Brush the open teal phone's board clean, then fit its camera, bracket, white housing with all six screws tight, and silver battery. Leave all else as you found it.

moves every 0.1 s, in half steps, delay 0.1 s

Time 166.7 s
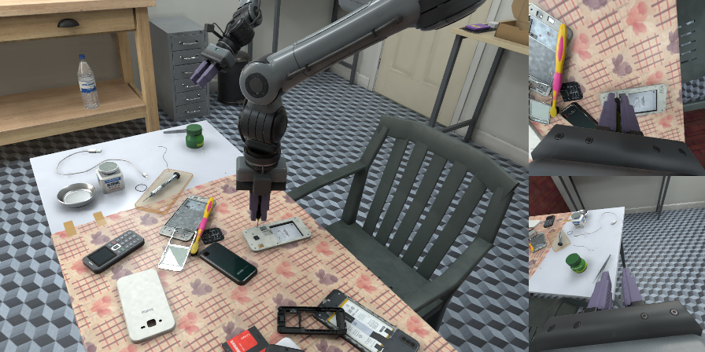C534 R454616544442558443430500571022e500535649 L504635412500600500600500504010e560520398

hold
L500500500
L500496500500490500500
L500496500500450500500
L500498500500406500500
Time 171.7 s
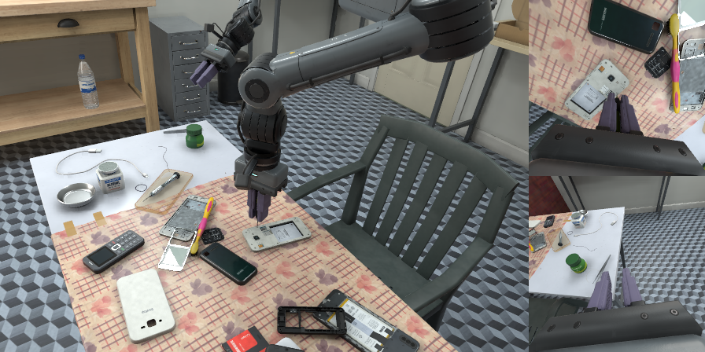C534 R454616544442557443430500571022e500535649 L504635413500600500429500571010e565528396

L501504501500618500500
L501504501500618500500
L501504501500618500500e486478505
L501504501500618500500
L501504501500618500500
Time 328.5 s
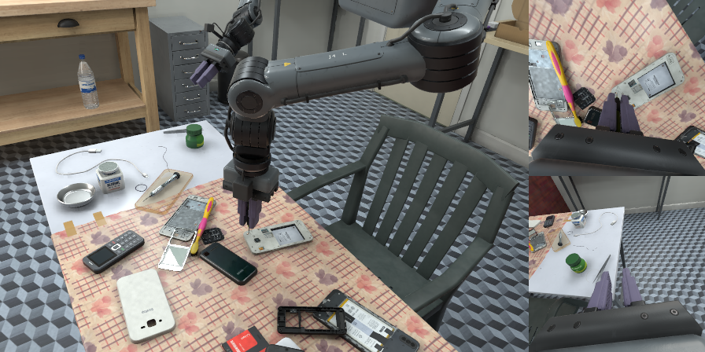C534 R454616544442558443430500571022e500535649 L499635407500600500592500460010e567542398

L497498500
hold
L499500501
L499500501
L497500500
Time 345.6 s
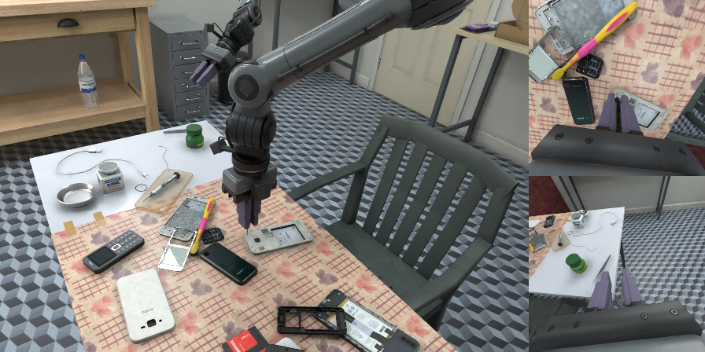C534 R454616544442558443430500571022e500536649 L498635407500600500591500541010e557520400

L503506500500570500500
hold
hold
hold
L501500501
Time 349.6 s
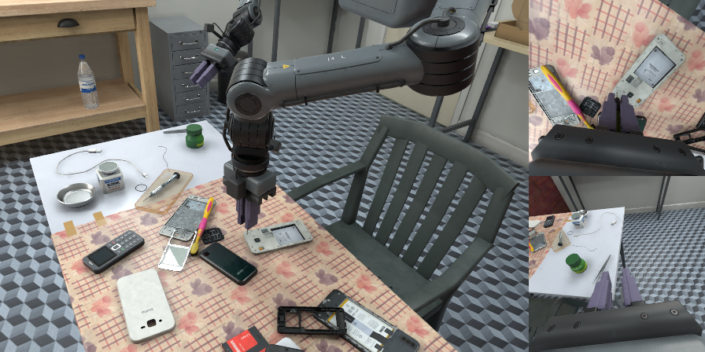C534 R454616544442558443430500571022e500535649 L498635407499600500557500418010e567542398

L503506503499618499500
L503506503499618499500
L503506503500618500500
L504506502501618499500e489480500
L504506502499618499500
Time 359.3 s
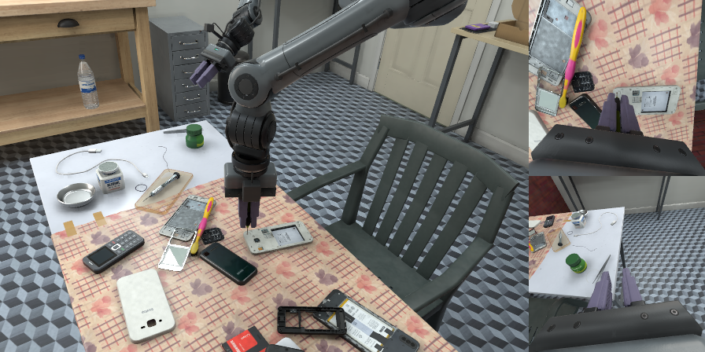C534 R454616544442558443430500571022e500535650 L499635407500600500599500511010e557519400

L494480503500482500500
L493482510500458500500
L492488521500434500500
L491496528500414500500
L486500532500402500500
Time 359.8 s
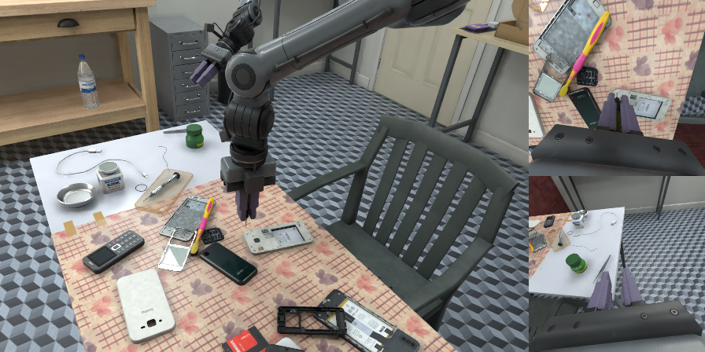C534 R454616544442558443430500571022e500535650 L497631410500600500587500549010e557520400

L485502531500398500500
L485502531500398500500
L486502532501398501500
L486502532500396500500e490520510
L486502532500396500500
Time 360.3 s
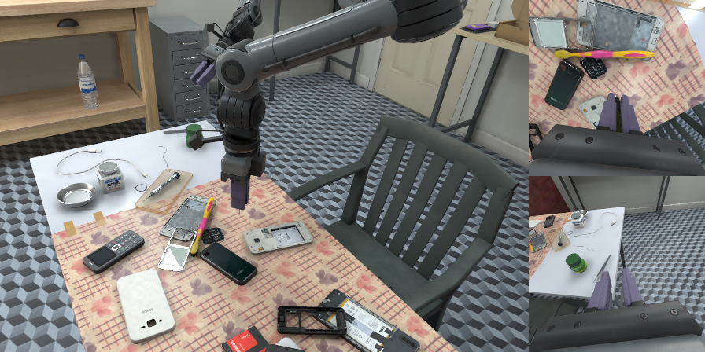C534 R454616544442558443430500571022e500535649 L493632418500600500518500598010e556526401

L483500532500398500500
L486500529500402500500
L488500528500404500500
L486502529500402500500
L485502531500400500500
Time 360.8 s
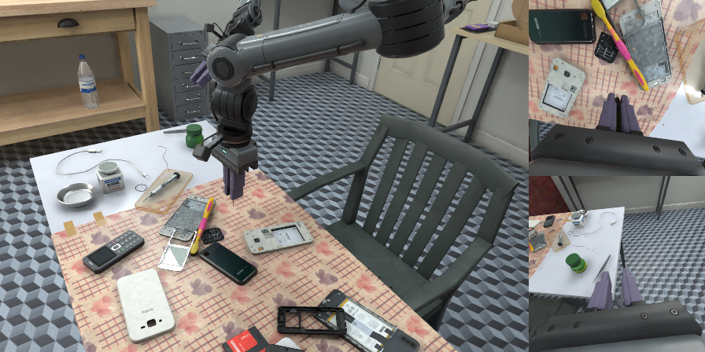C534 R454616544442558443430500571022e500535649 L489632427500600500423500564010e552534405

L485502531500398500500e487518515
L485502531500396500500e481512518
L485502531500398500500e481506518
L483500532500398500500e480504519
L485500531500398500500e481502518
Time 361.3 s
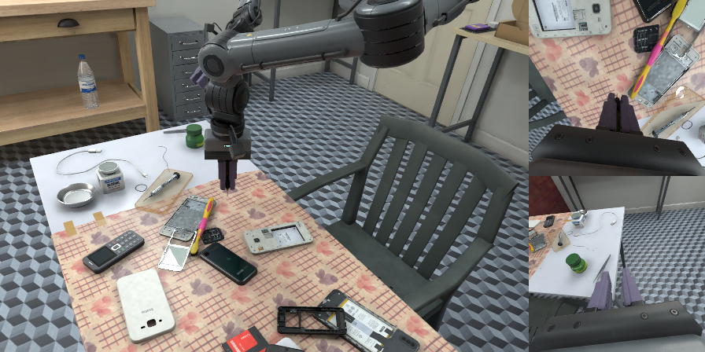C534 R454616544442558443430500571022e500535649 L485632435500600500402500481010e548537409

L485500531500396500500e481496518
L486500529500396500500e480498519
L485500531500398500500e478496520
L486502529500402500500e482502519
L486502526500406500500e482502519
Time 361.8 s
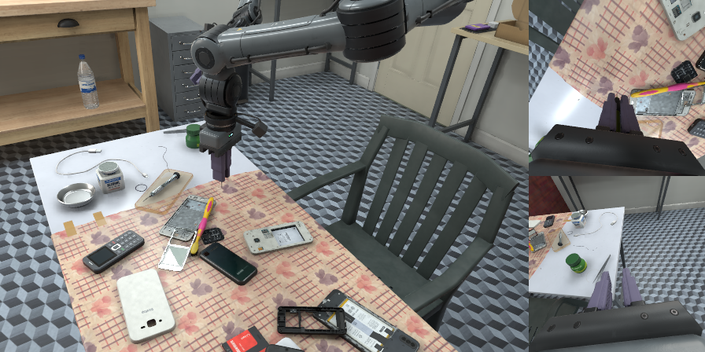C534 R454616544442558443430500571022e500535649 L481632444500600500470500404010e542537415

L489504524500414500500e484500518
L489504521501424501500e487508515
L492506515501448501500
L498508507500474500500
L499504501500490500500
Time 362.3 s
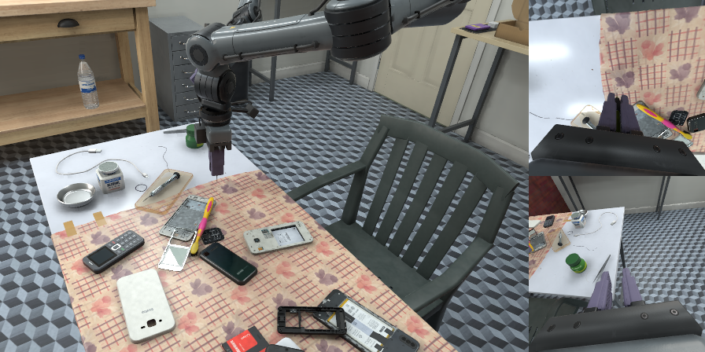C534 R454616544442558443430500571022e500535649 L478634450500600500535500407010e539539419

hold
L500500500
hold
hold
L500506500
L500512500
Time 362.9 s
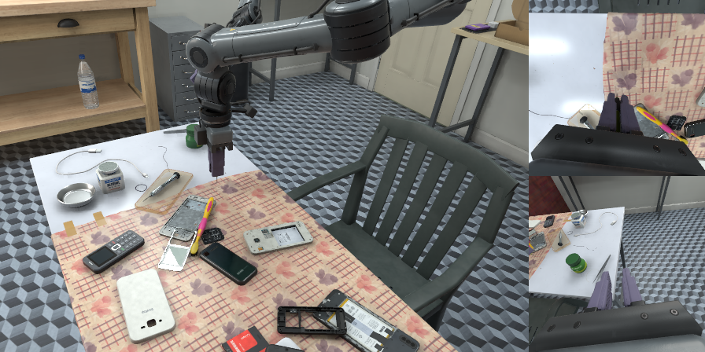C534 R454616544442558443430500571022e500535649 L478634450500600500538500407010e539540419

L500514500
L500510500
L501506501
L503502500
hold
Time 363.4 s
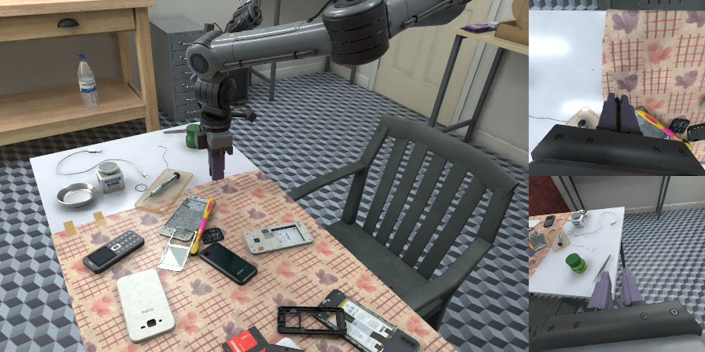C534 R454616544442558443430500571022e500535649 L478637450500600500538500407010e539541419

L501498499
L501494499
L500486500
L500478500
L506474497500498500500
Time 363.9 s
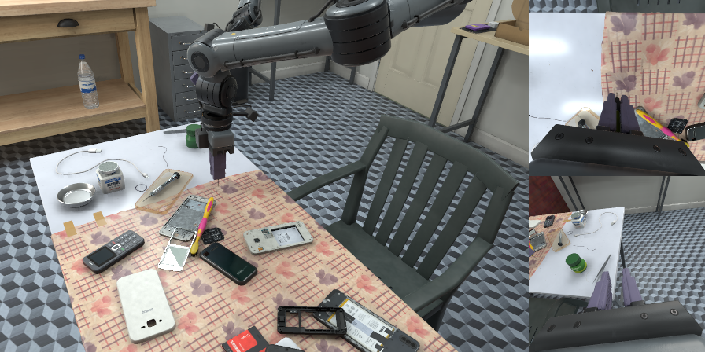C534 R454616544442558443430500571022e500535649 L479635450500600500538500407010e540540418

L525480485500492500500
L542490472501486499500
L554498464501484499500
L559500461499482499500e548494455
L564502460499480499500e554482452
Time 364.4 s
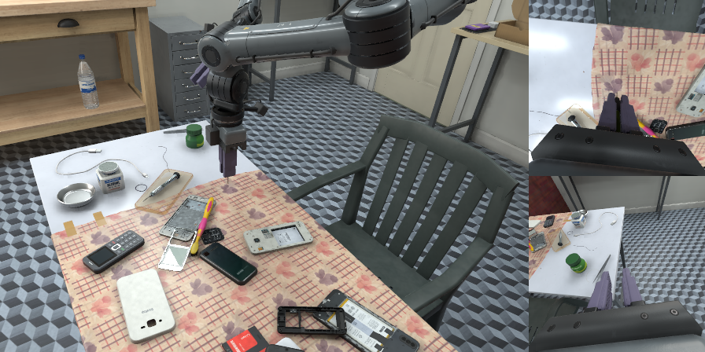C534 R454616544442558443430500571022e500535649 L489631443500600500547500412010e550539408

L567502457500478500500e557480452
L569502457500478500500
L569502457501478499500
L567502457501478499500
L567502457500480500500
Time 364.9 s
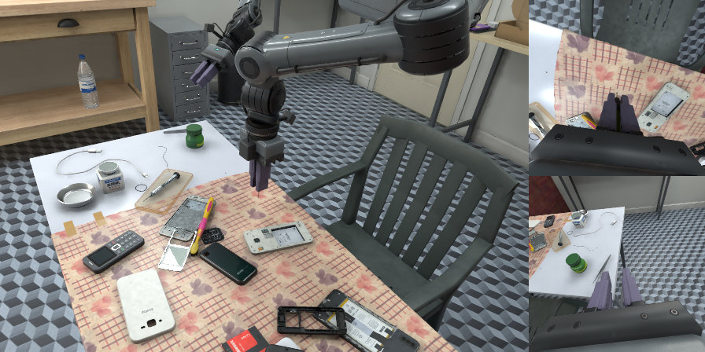C534 R454616544442558443430500571022e500536650 L507632432500600500565500424010e567536396

L567502457500480500500
L567504457500478500500
L555506465500482500500
L539508474500488500500e539488489
L520508487e516494496
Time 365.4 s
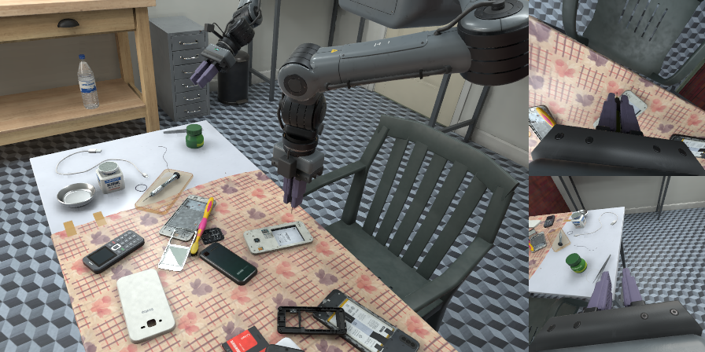C534 R454616544442558443430500571022e500535649 L524633421500600500578500437010e585534390

L506508495
L500506500
hold
hold
hold
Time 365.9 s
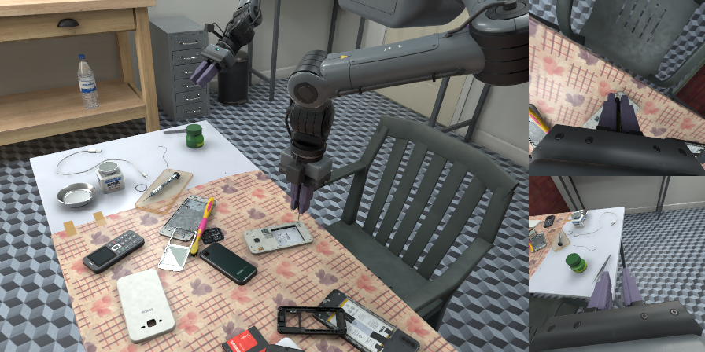C534 R454616544442558443430500571022e500535649 L526634419500600500578500438010e585535390

hold
hold
hold
hold
hold
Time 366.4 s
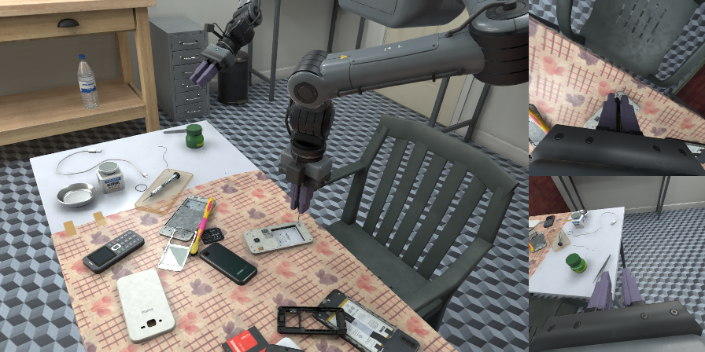C534 R454616544442558443430500571022e500535649 L526634419500600500578500438010e585535390

hold
L500502500
hold
L500502494
L499502487
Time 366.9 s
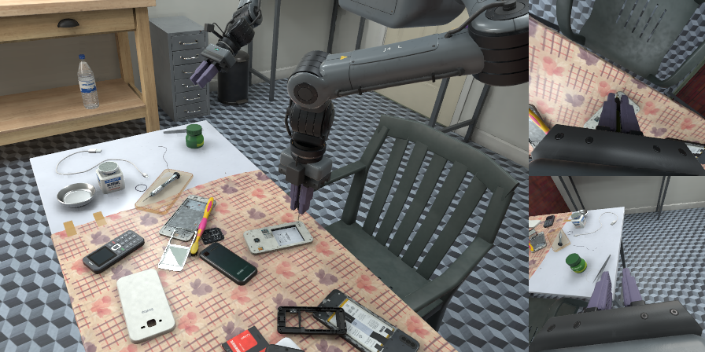C534 R454616544442558443430500571022e500535649 L526635419500600500578500438010e585535390

L500500489
L500500492
hold
hold
L500498500
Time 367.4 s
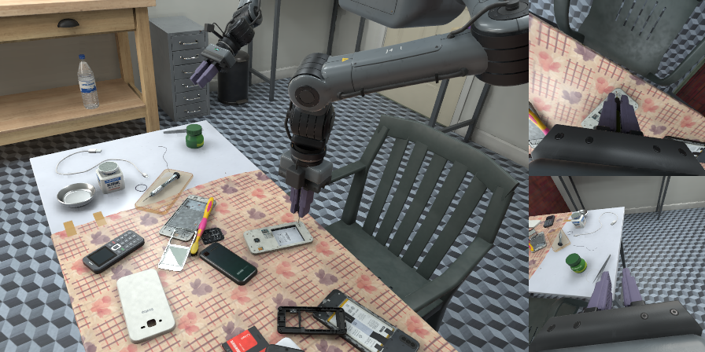C534 R454616544442558443430500571022e500535649 L525635417500600500578500438010e586535390

hold
hold
L500500503
hold
L500500503
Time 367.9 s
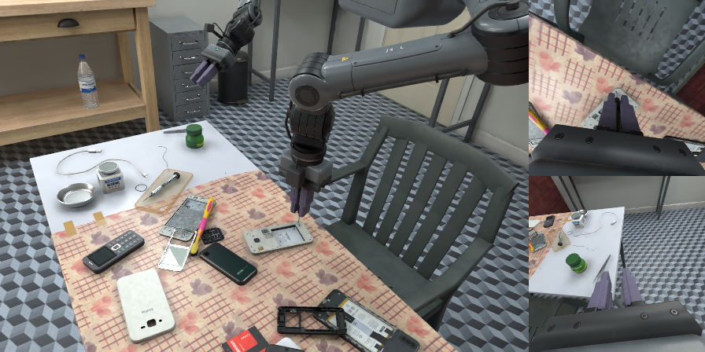C534 R454616544442558443430500571022e500535649 L525635417500600500578500438010e586535390

hold
L500500503
hold
hold
hold
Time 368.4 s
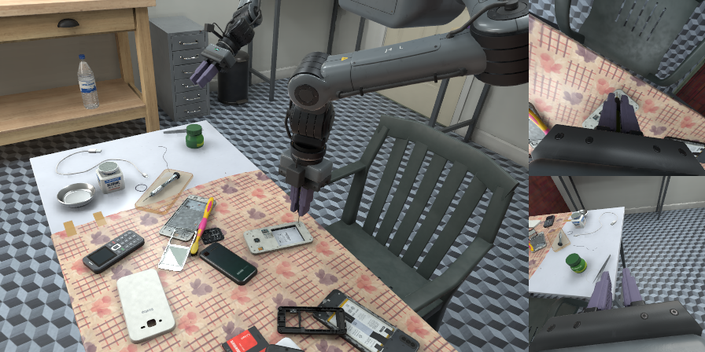C534 R454616544442558443430500571022e500535649 L525635418500600500578500438010e586535390

hold
hold
hold
hold
hold
hold
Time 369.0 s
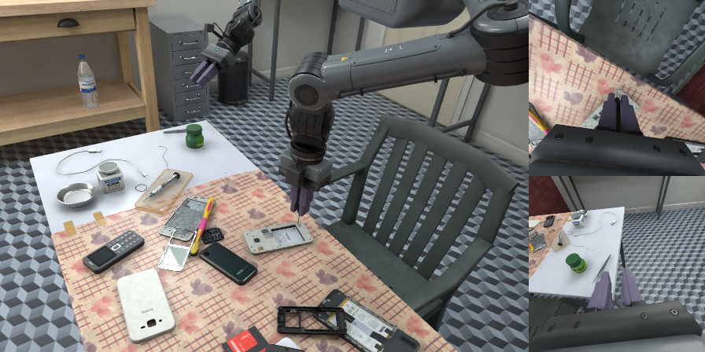C534 R454616544442558443430500571022e500535649 L525635418500600500578500438010e586535390

hold
hold
hold
hold
hold
hold
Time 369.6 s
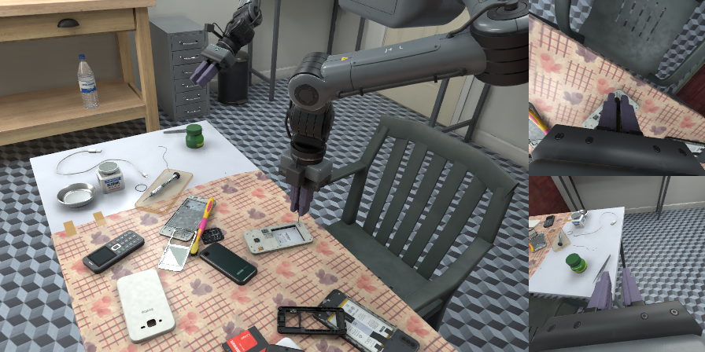C534 R454616544442558443430500571022e500535649 L525635418500600500578500438010e586535390

hold
hold
hold
L500502500
hold
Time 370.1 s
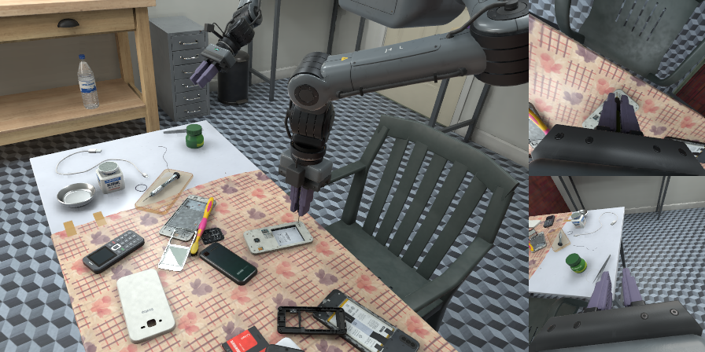C534 R454616544442558443430500571022e500535649 L525635418500600500578500438010e586535390

hold
L500502500
hold
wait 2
L501504501500548500500
L501506501500596500500
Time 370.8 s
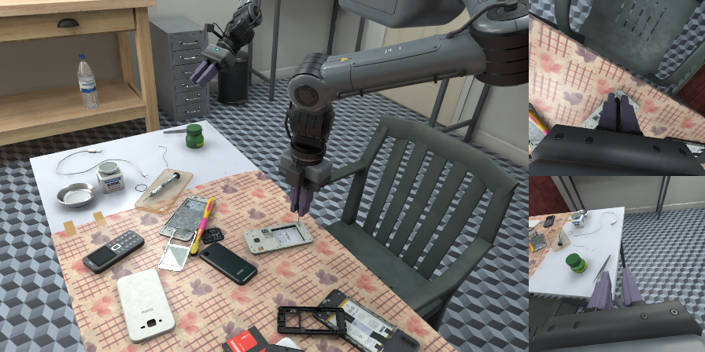C534 R454616544442558443430500571022e500535649 L525635418500600500569500427010e586535390

L501506501500614500500e492488500
L503506503500616500500
L503506503500618500500
L503506503500618500500
L503506503500616500500e490488501
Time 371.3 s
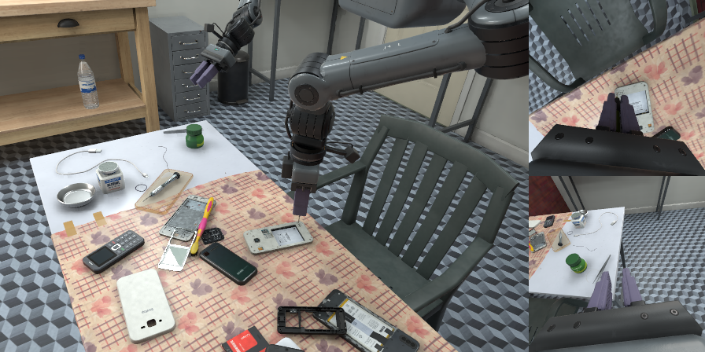C534 R454616544442558443430500571022e500535649 L526635418500600500467500406010e584532390

L503506503500616500500
L503506503500618500500
L503506503500616500500
L503506503500616500500e490488501
L503506503500618500500
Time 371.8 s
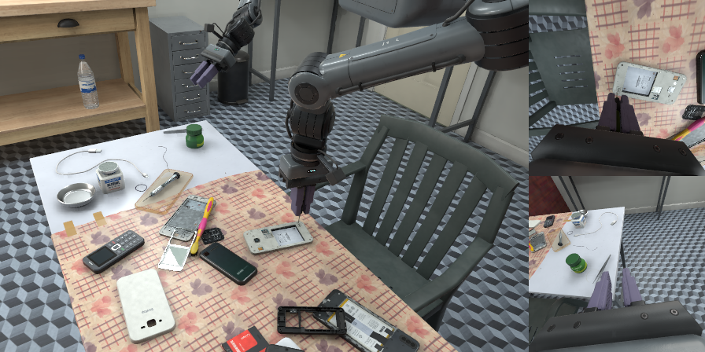C534 R454616544442558443430500571022e500535649 L526635418500600500401500487010e583528390

L503506503500618500500
L503506503500618500500e490486501
L503506503501616499500
L503506503501616499500
L503506503500616500500e489486502
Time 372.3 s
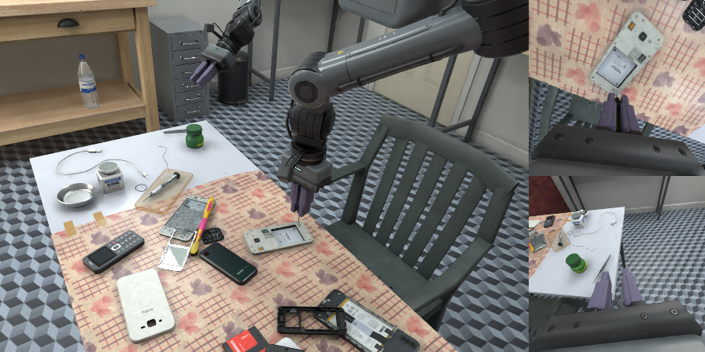C534 R453616543442557443430500571022e500535649 L526635418500600500444500583010e580525390

L503506503500618500500
L504506502501618499500e500498500
L504506502501616499500
L504506502500616500500e499502501
L504506502500618500500e503508500
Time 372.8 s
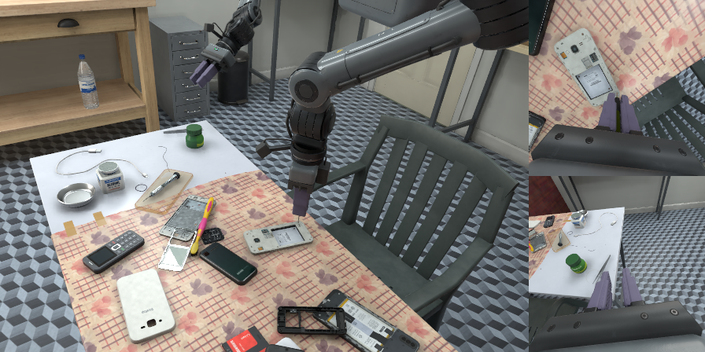C534 R454616544442557443430500571022e500535649 L526635418499600500549501587010e579523390

L501506501501616499500
L501506501500616497500
L501506501499618499500e496502501
L501506501500610500500
L503504500501566499500
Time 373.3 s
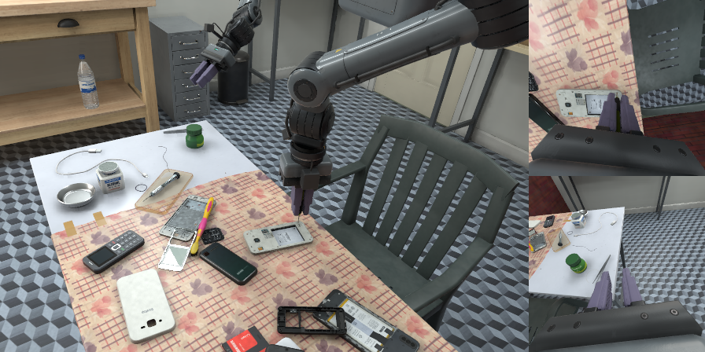C534 R454616544442558443430500571022e500536650 L526635418500600500600500497010e579523390

L503506500501524499500
hold
hold
L501500501
L501496501500492500500
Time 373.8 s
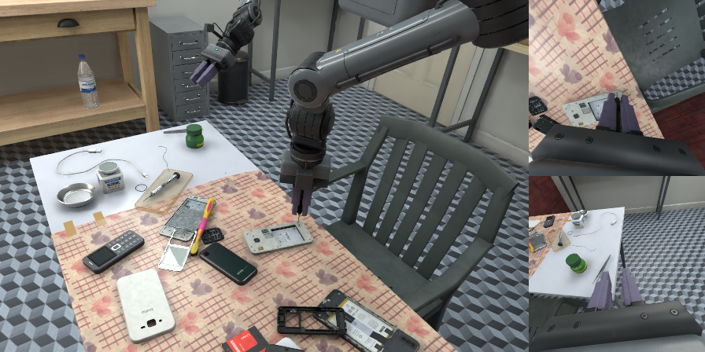C534 R454616544442558443430500571022e500536650 L526635418500600500599500487010e579522390

L500496500500450500500
L500498497500406500500
L500500500500388500500
L501500501500384500500
L500500500500384500500e507508499
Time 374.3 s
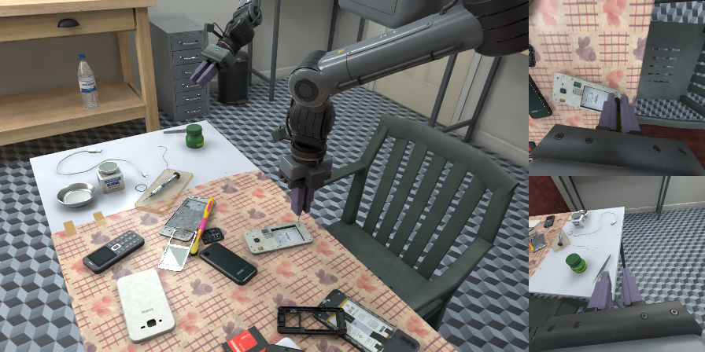C534 R454616544442558443430500571022e500536650 L526634418500600500584500554010e581525390

L500500500500386500500
L500500500499386499500
L501500501499384499500
L501500501500382500500
L500500500499384501500e506510500
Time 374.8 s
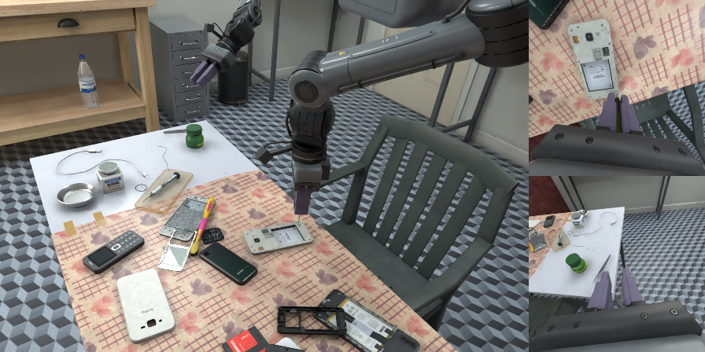C534 R454616544442558443430500571022e500535649 L526634418500600500477500597010e583529390

L499500501500386500500
L499500501500384500500
L500500500500382500500e503506500
L499500501500384500500
L499500501500384500500
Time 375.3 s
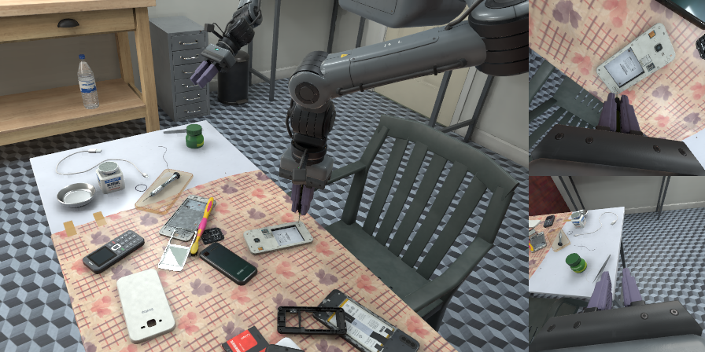C534 R454616544442558443430500571022e500535649 L526634418500600500406500533010e584531390

L500500500500386500500
L500500500500384500500
L499500499500384500500
L499500499500384500500e499504501
L500500500500384500500
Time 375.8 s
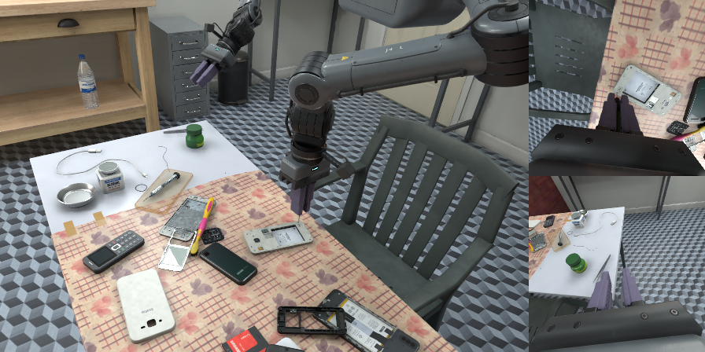C534 R454616544442558443430500571022e500535649 L526634418500600500436500423010e586535390

L497500500500384500500
L500500500501382499500
L501500499500384500500
L500500497500384500500e501506501
L500502500500384500500
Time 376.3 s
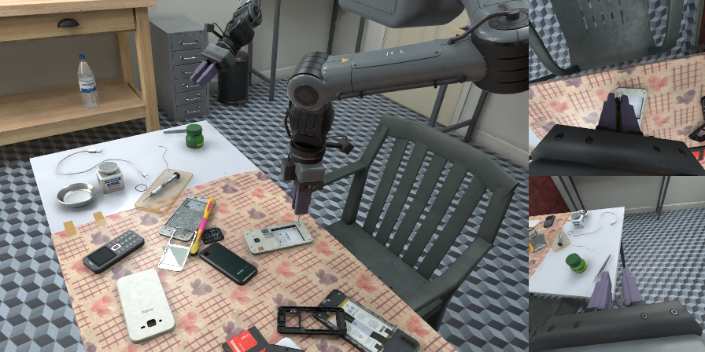C534 R454616544442558443430500571022e500535649 L526634418500600500541500409010e587538390

L500502500500392500500
L500504500500432500500
L500504500
L501504501
L501504501500508500500
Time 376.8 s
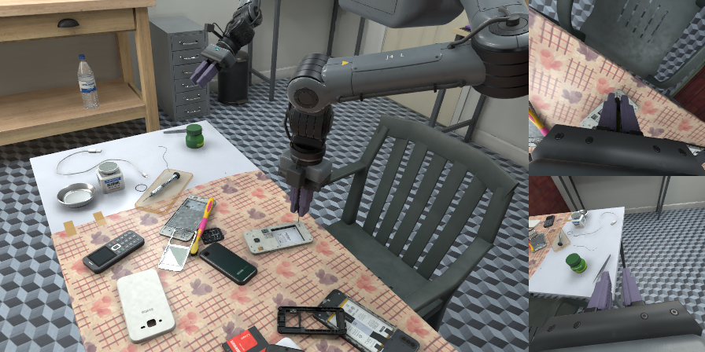C534 R454616544442558443430500571022e500535649 L525635418500600500581500442010e587540391

L501506501500550500500
L501506501500594500500e496490498
L503506503500614500500
L503506503500618500500
L503506503500618500500
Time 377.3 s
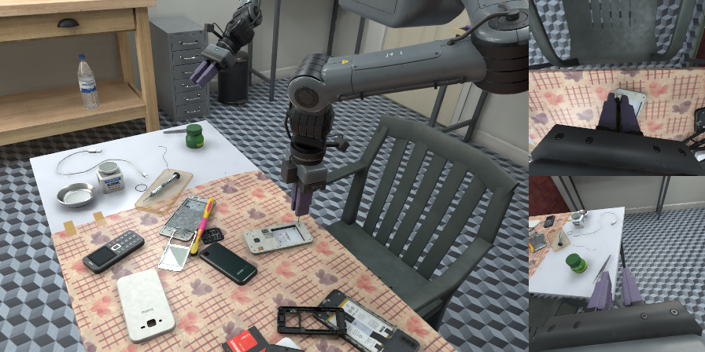C534 R454616544442557443430500571022e500535649 L525635418500600500514500401010e587538390

L503506503500618500500e492490500
L503506503501618499500
L503506503501618499500
L503506503500618500500
L503506503500618500500e492488500
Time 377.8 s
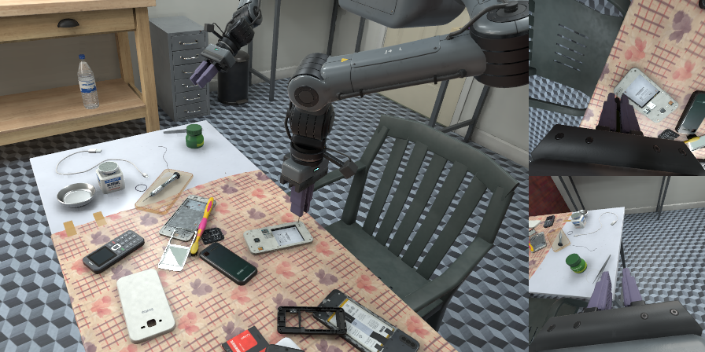C534 R454616544442557443430500571022e500535649 L526635418500600500417500444010e586535390

L503506503500618500500
L503506503500620500500
L503506503500620500500
L503506503500618500500e492486500
L503506503500618500500
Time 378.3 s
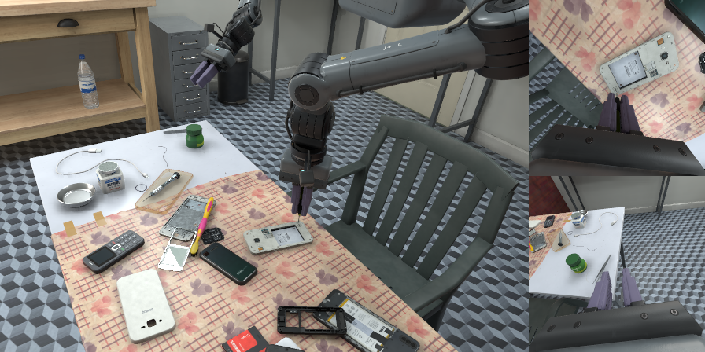C534 R454616544442557443430500571022e500535649 L526635418500600500413500549010e584531390

L503506503501618499500
L503506503501618499500
L504506502500618500500e490486501
L504506502500620500500
L504506502501620499500
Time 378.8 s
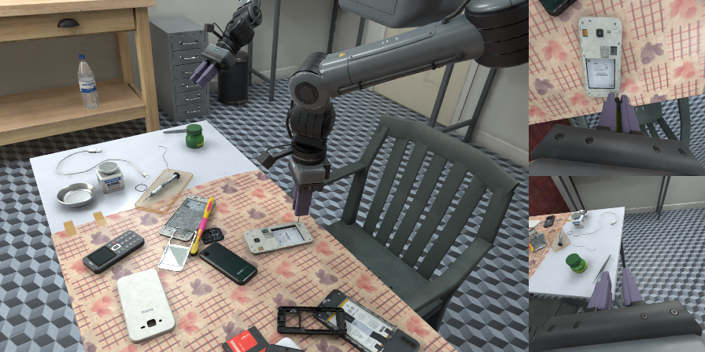C534 R454616544442558443430500571022e500535649 L526635418500600499495501600010e583529390

L503506503501618499500
L501506501501618499500
L501506501500618500500e490484501
L501506501500618500500
L501506501500618500500
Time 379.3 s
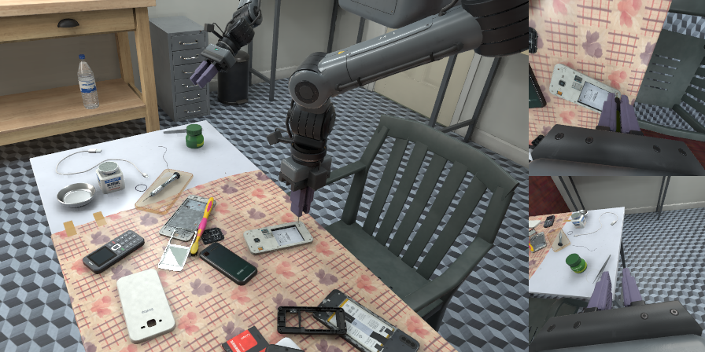C534 R454616544442557443430500571022e500535649 L526635418500600500592500539010e580524390

L501506501500610500500
L501506501500570500500
hold
hold
hold
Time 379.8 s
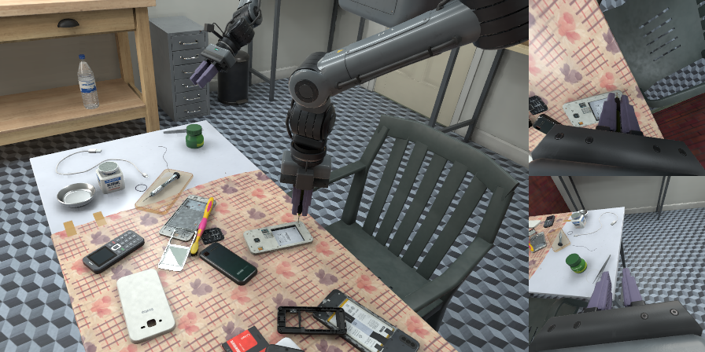C534 R454616544442557443430500571022e500535650 L526635418499600500599501487010e579523390

L501500501
L500496500500494500500
L500496500500452500500e500498500
L500498500500408500500
L500498500500388500500
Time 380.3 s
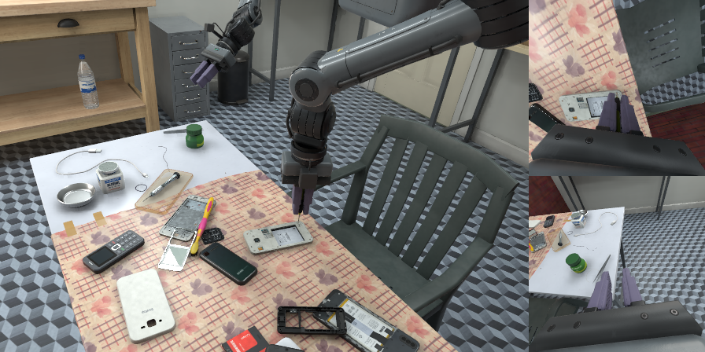C534 R454616544442558443430500571022e500535650 L526634418500600500599500513010e579522390

L503500500501384499500
L501500499500384500500
L500500500500384500500e507510499
L501500501500384500500
L499500501500384500500
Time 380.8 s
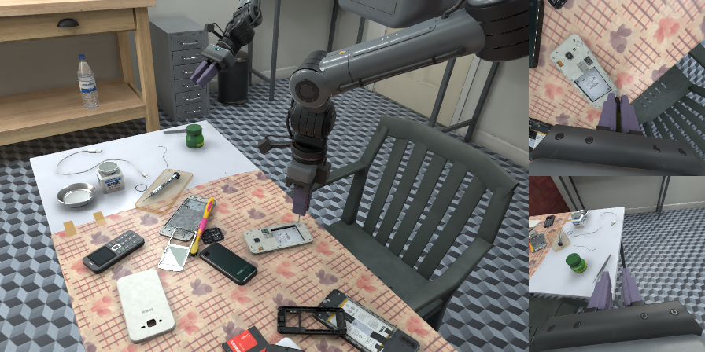C534 R454616544442558443430500571022e500535649 L526634418500600500522500598010e582527390

L501502501500384500500
L500500500500384500500e503506500
L500500500500384500500
L497500500500384500500
L500500500500384500500
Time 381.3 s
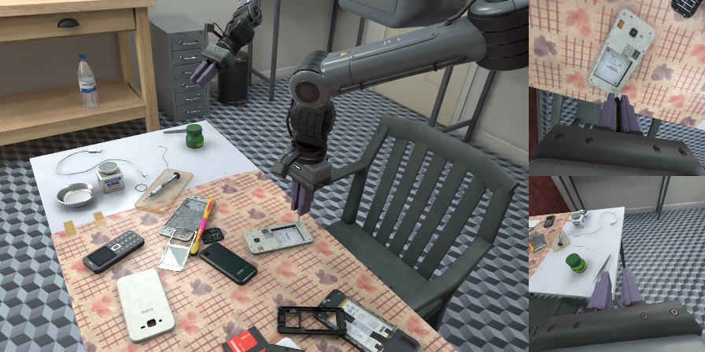C534 R454616544442558443430500571022e500535649 L526634418500600500430500571010e584529390

L501500501500384500500
L499500501500384500500e499506501
L497500500500384500500
L497500500501384499500
L500502500501384499500
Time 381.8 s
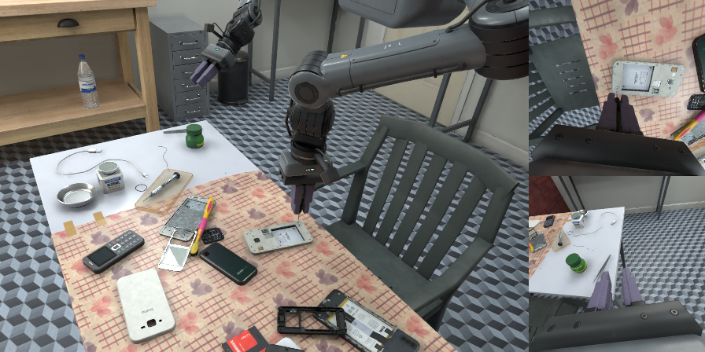C534 R454616544442558443430500571022e500535650 L525634418500600500409500458010e585534390

L500500500500384500500
L500500500500384500500e501506501
L500500500500384500500
L499498499500384500500
L500500497500384500500
